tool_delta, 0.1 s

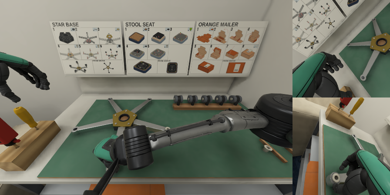R -126 371 155, -6 100 2, -86 -6 51, 22, tips 15 21 125, 15 72 126, 6 43 72, -10 41 64, -22 40 56. L -364 151 269, 0 100 -1, -20 -1 -98, 62, tips 15 -8 124, 21 -85 126, 4 -85 125, -12 -86 122, -27 -88 109. Base. Head 0 20. Camera 434, 0 54 84, 100 0 0

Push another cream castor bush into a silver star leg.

R501501482500500500498t500501500i500500500m500500502r500500501l500500502 L500500500500500500499t499501500i500500500m500500500r500500500l500501500 B500500500
